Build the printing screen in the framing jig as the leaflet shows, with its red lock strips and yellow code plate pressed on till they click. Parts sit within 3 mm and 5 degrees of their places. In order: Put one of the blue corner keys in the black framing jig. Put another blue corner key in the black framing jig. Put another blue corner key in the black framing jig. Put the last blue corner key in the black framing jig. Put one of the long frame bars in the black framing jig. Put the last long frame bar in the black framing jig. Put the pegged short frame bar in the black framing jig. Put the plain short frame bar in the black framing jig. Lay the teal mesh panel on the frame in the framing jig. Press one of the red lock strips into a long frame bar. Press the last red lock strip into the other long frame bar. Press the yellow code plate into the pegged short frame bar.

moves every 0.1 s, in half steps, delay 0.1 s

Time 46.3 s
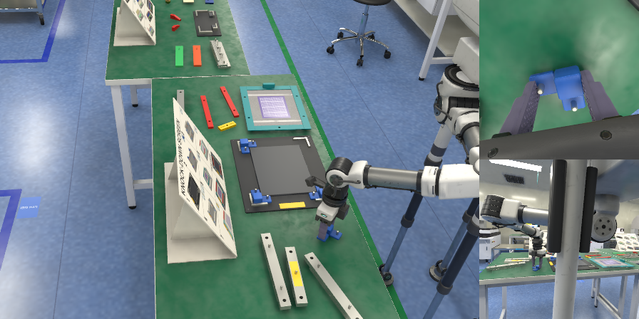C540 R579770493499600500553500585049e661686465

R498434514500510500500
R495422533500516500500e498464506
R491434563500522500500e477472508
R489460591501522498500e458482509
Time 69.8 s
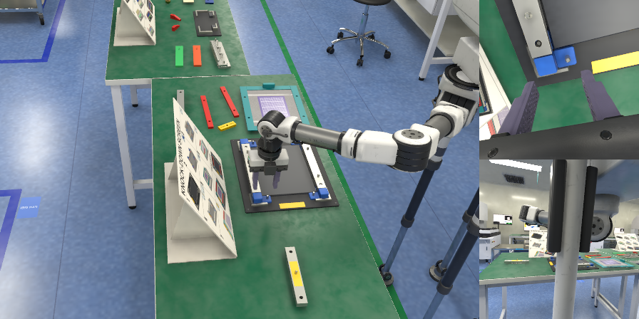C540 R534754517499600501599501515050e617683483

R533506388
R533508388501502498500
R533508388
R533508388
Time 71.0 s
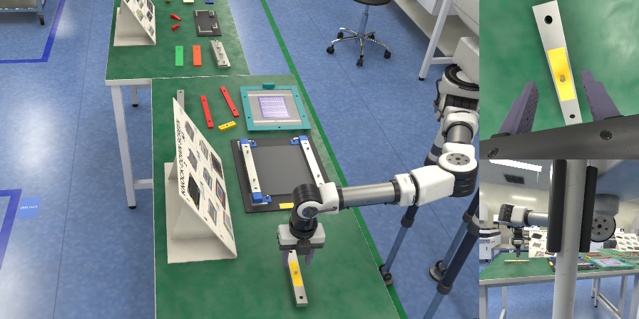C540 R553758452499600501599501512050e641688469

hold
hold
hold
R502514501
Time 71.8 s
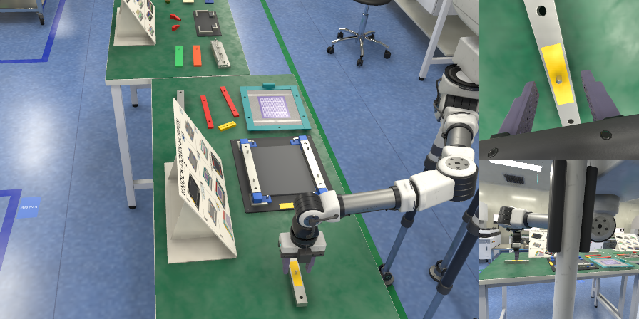C540 R554764451499600500599501512050e641691469

R499530502
R500516500
hold
R500500500
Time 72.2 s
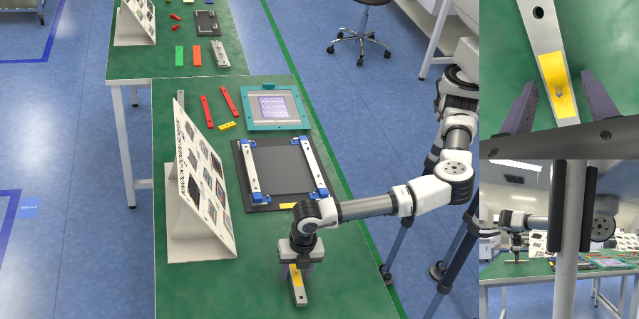C540 R553770451499600500599501512050e641694469

R500500500500500500464
R500502500
hold
hold
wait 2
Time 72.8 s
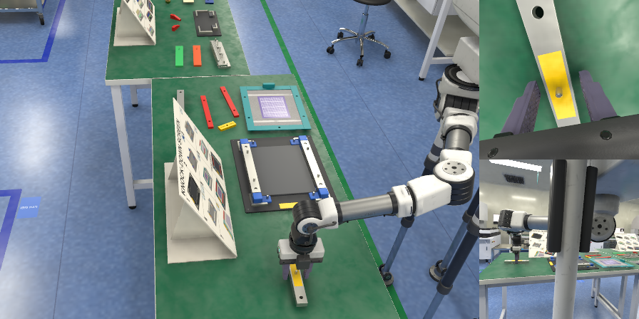C540 R553770451499600500599501512039e641694469

hold
hold
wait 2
R500482500500498500500
R500462500500494500500
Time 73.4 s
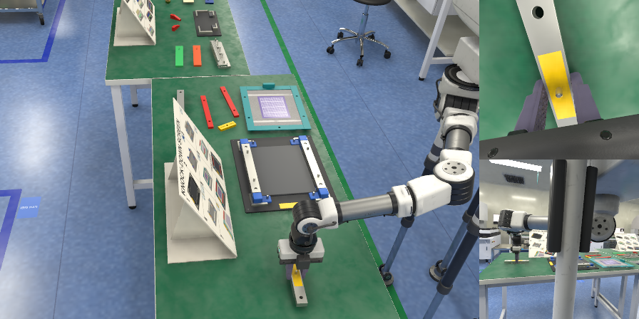C540 R553770451499600500599501512027e641694469

R500442504500482500500
R502436512500472500500
R499436528500464500500
R502442542500462500500
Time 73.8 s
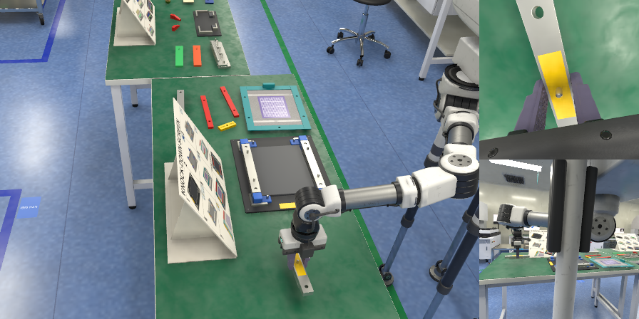C540 R554758453498600500596502527027e642689469

R502458559500462500500
R502476568501462498500
R500490574501462498500
R499496575500462500500
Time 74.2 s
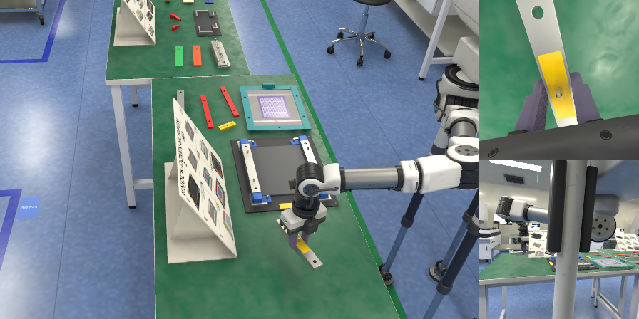C540 R554751465499600500585501552027e644682469

R501498576500462500500e499494502
R503500577500460500500e497492503
R501500576502460501500
R501498576502462501500
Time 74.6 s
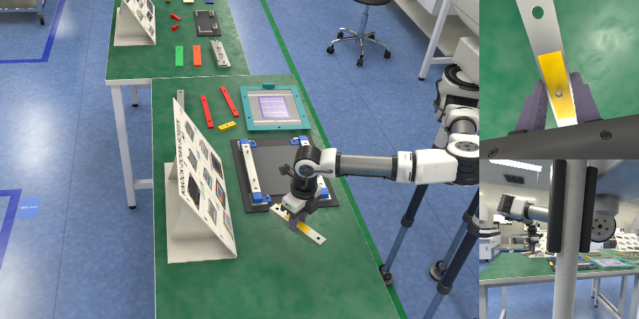C540 R554751481499600499567501574027e643679470

R502498574500462500500
R502500574500462500500
R501500576500462500500
R501498576502462501500
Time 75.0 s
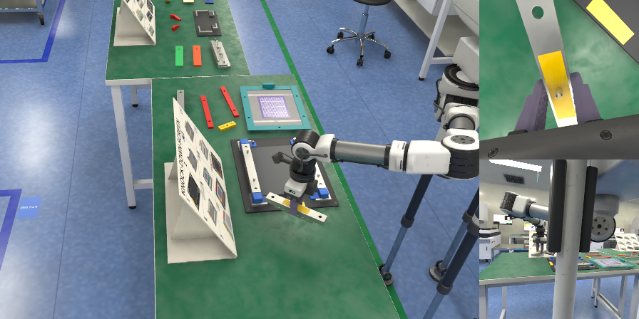C540 R554751497499600500544501590027e640676472

R501498576502460501500
R501500576502460501500
R502506574500462500500
R501512572500462500500
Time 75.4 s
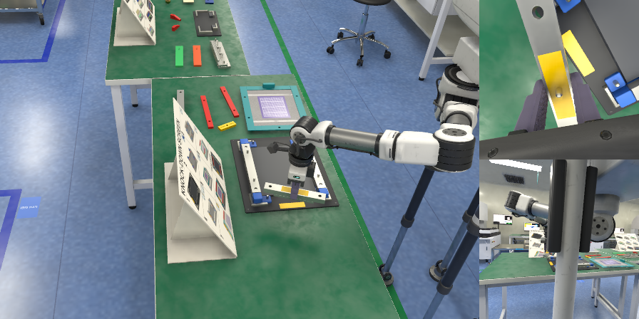C540 R555751513499600500518500598027e635674474

R501530561500462500500
R502544548500464500500
R501546530502470501500
R501536513502480501500
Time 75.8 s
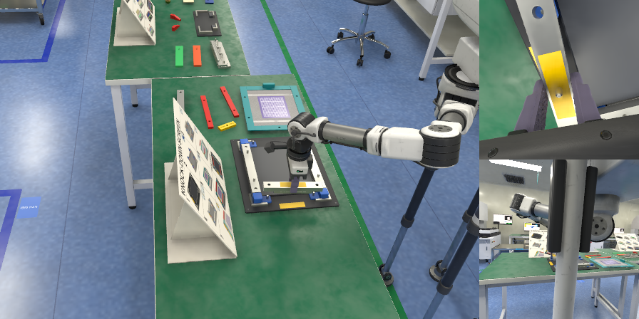C540 R555758525499600500491500600027e628674478

R501518503500490500500
R502506501500496500500
hold
hold
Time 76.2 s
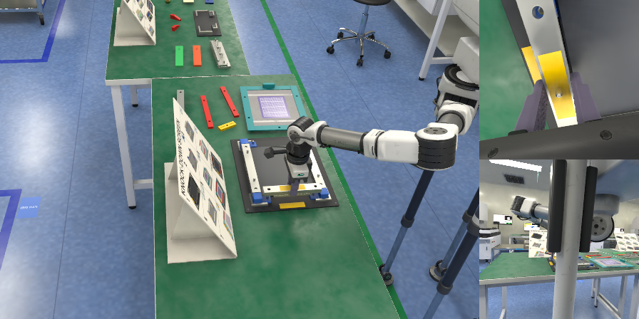C540 R555762526499600501484499599027e627676478

R498498499498500504500
R496500500497500507500
R498506499499500508500
R500510500
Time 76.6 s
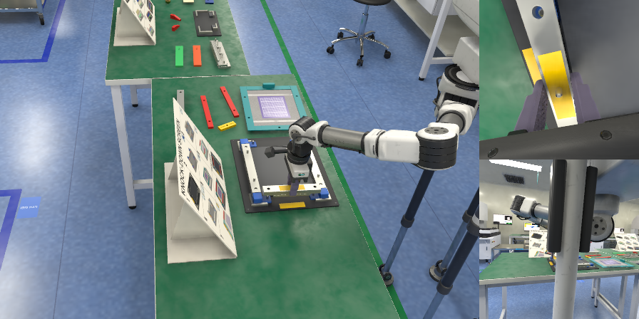C540 R554762526496600500484500599027e627676478

R502510501
R502508501
R502510501
R500514500499500497500
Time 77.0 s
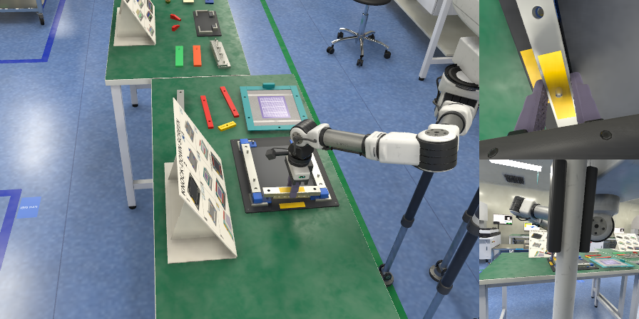C540 R555764526495600500484499599027e628677477

R500516500500500494500
R500514500500500494500
R500508500500500494500
R500504500
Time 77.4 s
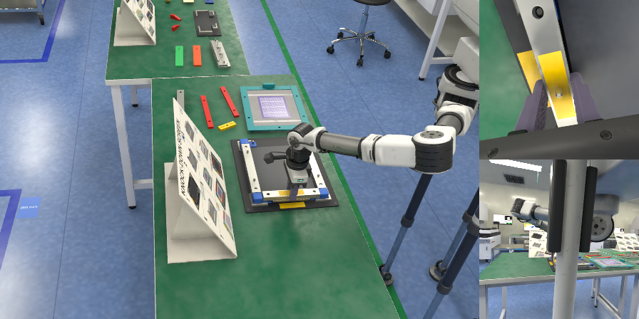C540 R555767526498600500484500599027e626679478

R500502500
R500504500500500500515
R500502500
R500500500
hold
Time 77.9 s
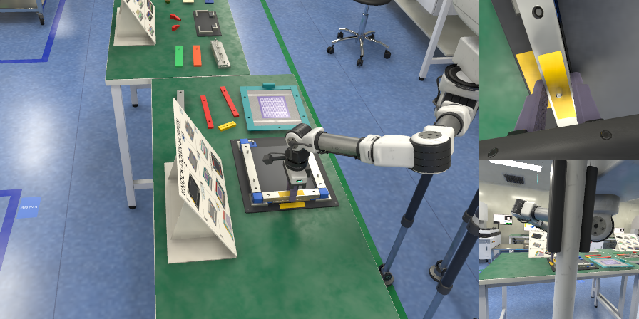C540 R555768526500600500484500599027e625679478

hold
hold
hold
hold
R500482500
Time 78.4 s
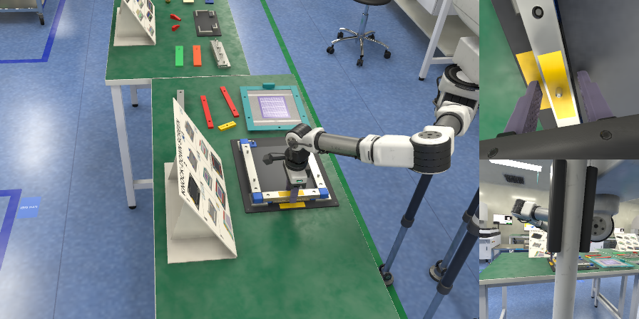C540 R555768526500600500484500599042e625679478

R497462501500498500508
R493448506500486500500
R488446514500474500500
R473452530500468500500
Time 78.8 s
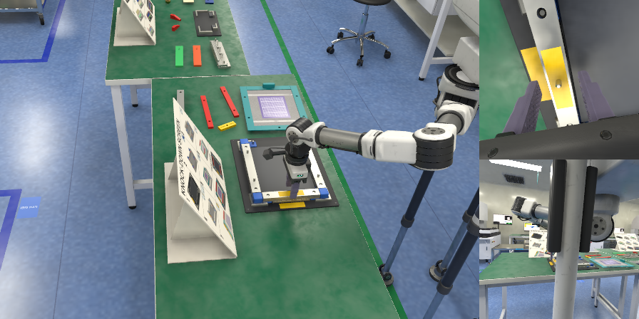C540 R554762526500600500480500598050e626676479

R458462543500464500500
R450478553500462500500
R449490557500462500500
R448498559500464500500
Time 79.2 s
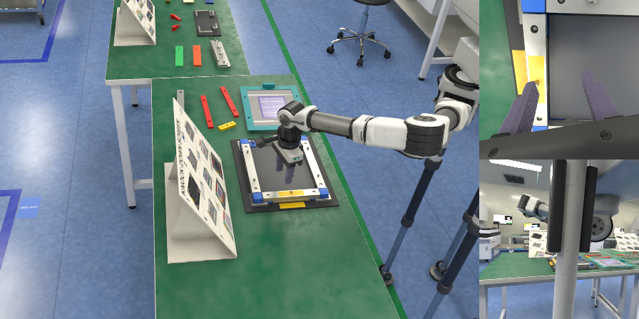C540 R547753534500600500456500590050e618672485

R448500559499464502500
R448502559499462502500
R446504558500462500500
R446504558500462500500
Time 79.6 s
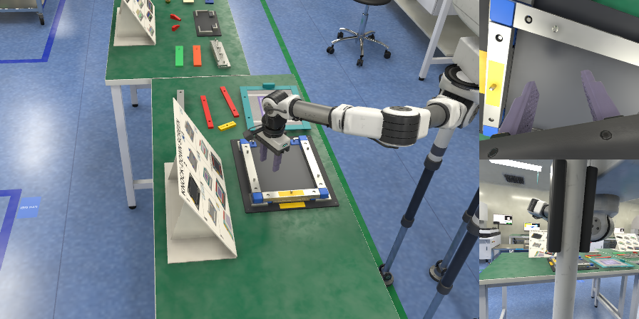C540 R536753546500600500434500575050e606673495

R448502559499464502500
R449502557499464502500
R449502557499462502500
R446504558499462502500
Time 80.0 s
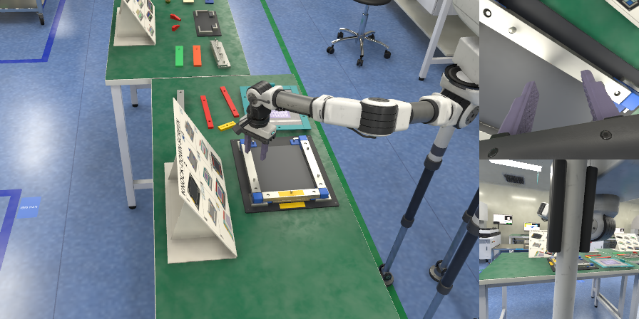C540 R525754558500600500416500555050e596675508

R446504558499464502500
R449504557500464500500
R449502557500462500500
R448502559499464502500
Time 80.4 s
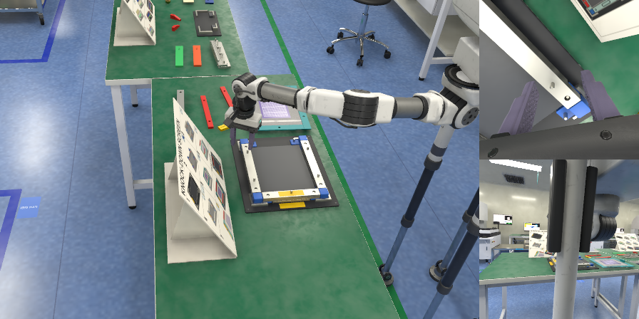C540 R514755570500600500405500530050e588679523

R449502555499466502500
R460502544499472502500
R473502530499480502500
R485502515499490502500
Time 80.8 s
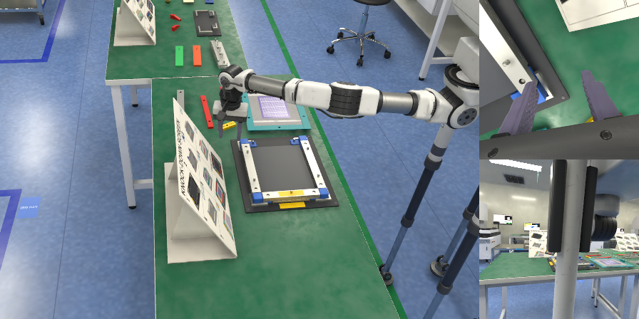C540 R504755581501600500400501506050e582684540

hold
hold
hold
hold
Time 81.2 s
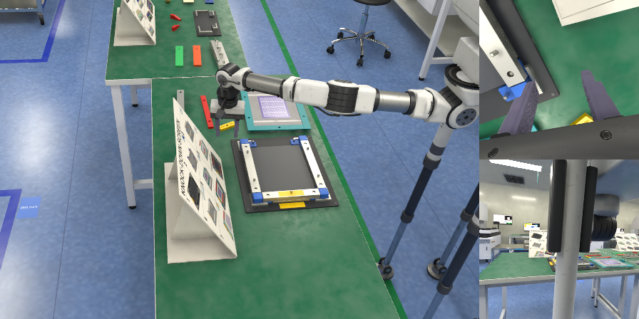C540 R502756583500600500400500501050e582686544

B501498500
B502494501
B503489502
B504485503
